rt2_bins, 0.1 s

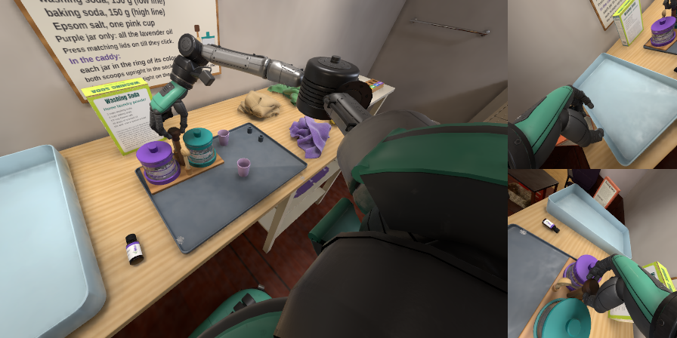R 584 -194 161, -1 -1 -100, 11 99 -1, 27, tips 15 26 124, 24 66 125, 6 70 125, -10 40 59, -21 40 54. L 406 385 298, -1 -1 -100, -97 26 1, 29, tips 15 -17 124, 15 -78 125, 6 -44 74, -10 -40 66, -22 -39 59. Base. Head -42 42. Camera 115 -56 495, 46 -50 -73, -66 -74 8

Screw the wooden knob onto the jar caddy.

0 128 128 128 128 128 115 222 128 128 128 128 128 128 128 128 128 128 129 127 128 129 127 128 128 128 128 128 128 178 128 128 128 128 128 128 128 128 128 128 128 128 128 128 128 128 128 128 128 128
